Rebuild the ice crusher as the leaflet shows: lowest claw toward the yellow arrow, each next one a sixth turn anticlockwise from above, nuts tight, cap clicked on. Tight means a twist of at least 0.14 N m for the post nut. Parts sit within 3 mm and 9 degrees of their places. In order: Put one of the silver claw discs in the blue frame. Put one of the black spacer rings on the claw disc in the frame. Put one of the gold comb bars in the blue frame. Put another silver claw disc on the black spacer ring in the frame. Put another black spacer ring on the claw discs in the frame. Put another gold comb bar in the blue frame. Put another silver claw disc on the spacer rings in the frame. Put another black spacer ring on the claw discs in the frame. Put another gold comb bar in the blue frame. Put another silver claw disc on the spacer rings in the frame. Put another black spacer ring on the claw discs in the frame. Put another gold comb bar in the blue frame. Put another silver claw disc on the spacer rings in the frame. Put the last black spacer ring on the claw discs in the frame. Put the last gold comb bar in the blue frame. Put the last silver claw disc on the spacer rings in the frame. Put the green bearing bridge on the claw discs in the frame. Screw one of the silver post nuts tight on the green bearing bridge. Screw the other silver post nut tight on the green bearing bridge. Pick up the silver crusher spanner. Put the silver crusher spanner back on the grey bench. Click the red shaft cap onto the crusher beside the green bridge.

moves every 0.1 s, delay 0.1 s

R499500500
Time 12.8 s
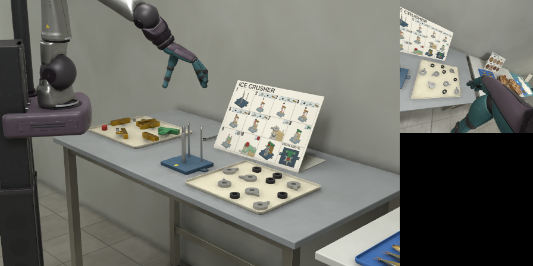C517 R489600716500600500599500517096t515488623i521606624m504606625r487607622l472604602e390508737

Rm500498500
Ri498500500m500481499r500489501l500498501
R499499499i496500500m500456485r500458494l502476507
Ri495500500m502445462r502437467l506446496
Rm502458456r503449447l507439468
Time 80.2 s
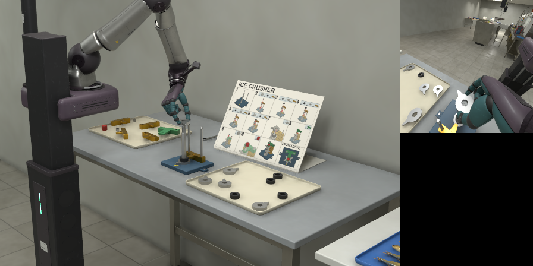C517 R486653801536589473440500420026t515519624i514575625m506545563r490543556l478542550e464542785

hold
hold
R499502499498500499500
R499505499497499499500
R499508499
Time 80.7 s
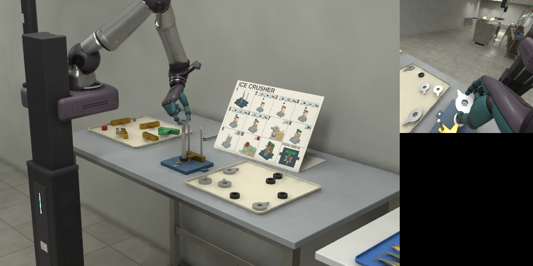C517 R486654800537589472440500420026t515519624i514575625m506545563r490543556l478542550e465543786

R499509499
R499512499
R499514500
R499515500
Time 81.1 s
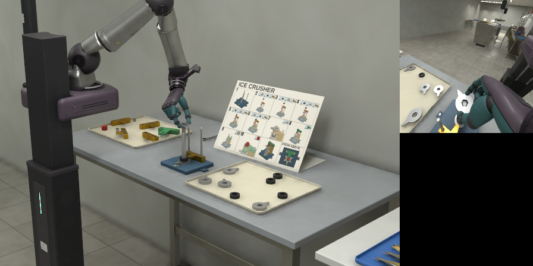C517 R487657800537588471440499420026t515519624i514575625m506545563r490543556l478542550e468546788

R499515500
R499513499
R498511499
R499507499
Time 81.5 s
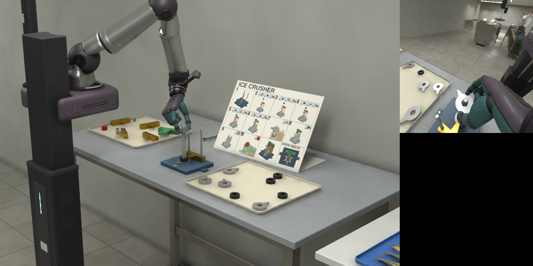C517 R487663800537588471440499420026t515519624i514575625m506545563r490543556l478542550e471550789

R499503500
hold
hold
R499512500e507512500
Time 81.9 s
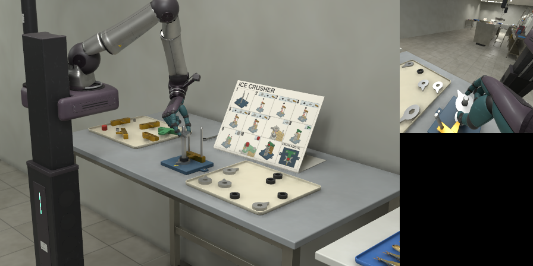C517 R487664800537588471440499420026t515519624i514575625m506545563r490543556l478542550e471550789

R499525500e514523502
R499536499
R499537499
R499538499
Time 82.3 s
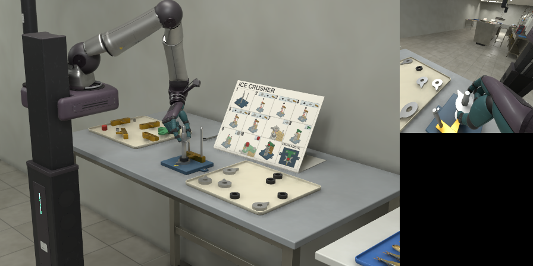C517 R487673800537588470440498420026t514519624i514575625m506545563r490543556l478542550e477560790

R498536499
R499528500
R499518500
R499508500
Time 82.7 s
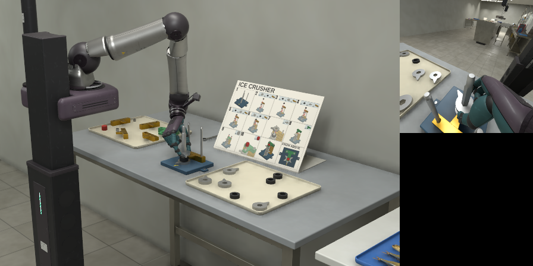C517 R487685800537588470440499420026t514519624i514575625m506545563r490543556l478542550e480569793

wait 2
Rt502512498i502489498
R499499499t500504500i500496500
R499498499t500499500i500501500
R499496499t500497500i500503500
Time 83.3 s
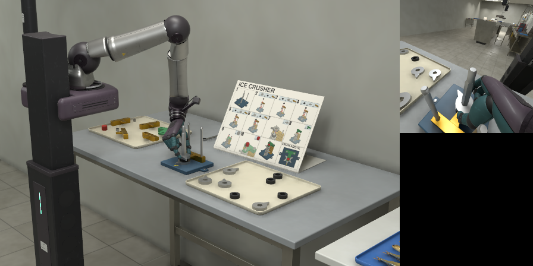C517 R487687800537588471440499420027t515518624i514576625m506545563r490543556l478542550e480569793

R499488500t500495500i500505500
R499478500t500493500i500507500m500499505r500498504l500499504
R499460500i500504500m500498507l500499503e486468489
R499445499t500497500i501502500m500499509r500498507l501498506e478456485
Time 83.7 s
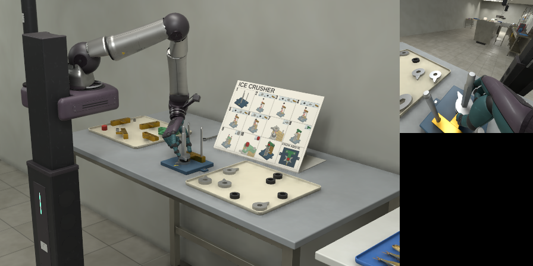C517 R487682800537588471440499420035t515512624i514582625m506544566r490542558l478541552e478563792

R499433499501500499500m500500506r500500504l500499502e470446484
R499429499m500501504r500500504l501498503e464444486
R499437500r500500502l501499503
R499450499r500500502
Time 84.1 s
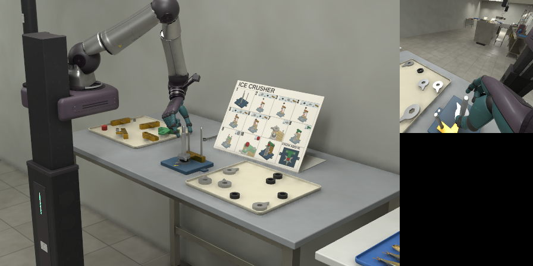C517 R487658800538588472440500420038t515510624i515583625m506543573r490541563l478539557e466544786

R499471500m500500501r500500502
R499487500l500500501
R499497500r500499501
hold
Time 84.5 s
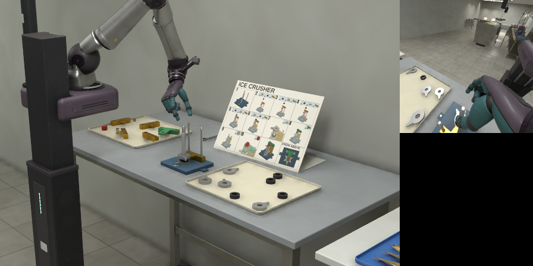C517 R486649800538588472440500420038t515510624i515583625m506544574r490541566l479539559e462538786

hold
R504503492t500505500i500495500
R509507483
R516514470500499500500t500505500i500495500
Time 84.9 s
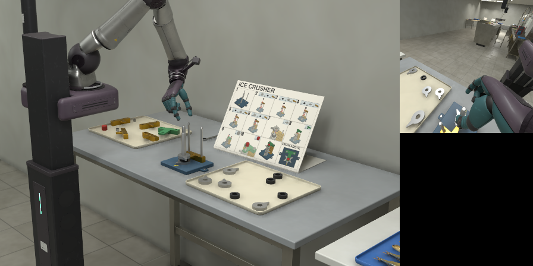C517 R489650797538588471440500420032t515514624i515579625m506544574r490540566l479538559e462539785

R521518461t500499500i500499500
R526522453500498500500t500504500i500495500m500500499r500500499l500501500e504514475
R529524448500497500500t500502500i500499500m501500500r500500501e504516472
R530526445501496500500t500506499i500494499m500500499r500500499
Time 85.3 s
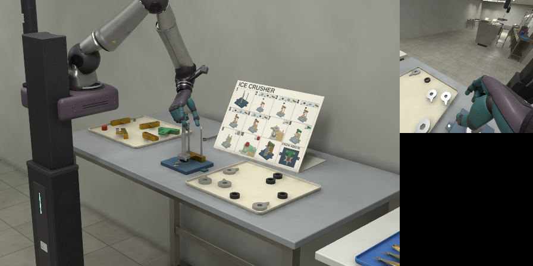C517 R497657783538588472442500419028t515517624i515575625m506544574r490540566l478539559e463543777

R530526445501496500500t500501500i500501500m500500501r500500501
R530526445500496500500
R531526445500496500500
R531526445500495500500t500499500e504523476
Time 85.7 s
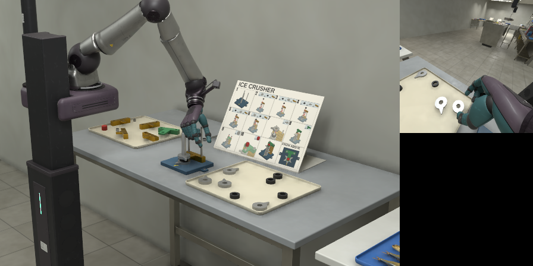C517 R508667763539589475446500416027t515518624i515576625m506543575r490540566l478539559e465550768

R531525445500495500500e503525475
R531525445500495500500
R531525446500496500500
R530525447500496500500
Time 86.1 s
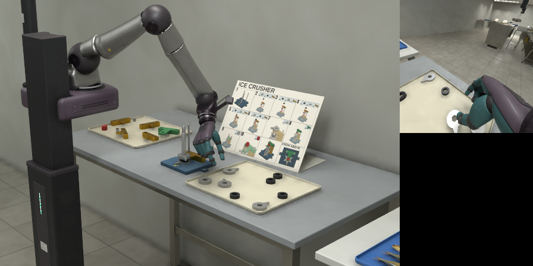C517 R520676744540589477451500413027t515517624i515576625m506543575r490540567l478539559e466559760

R529524449500497500500
R525520457
R519515466500498499500
R511509481
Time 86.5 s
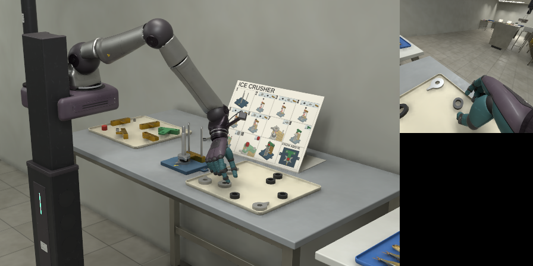C517 R529684728540589479453500412027t515517624i515576625m506543575r490540567l478539559e467569755

hold
hold
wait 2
R499499500
R499504500
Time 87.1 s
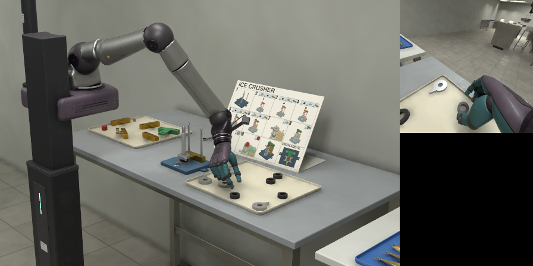C517 R530685725541589479454500411027t515517624i515576625m506543575r490540567l478539559e467571755

R498512499
R498520499
R498522499
R498520500
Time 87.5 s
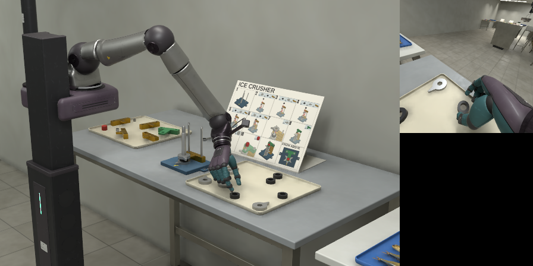C517 R530690725541589479454500411027t515517624i515576625m506543575r490540567l478539559e469575755

R498514500e503515498
R499509500
hold
hold
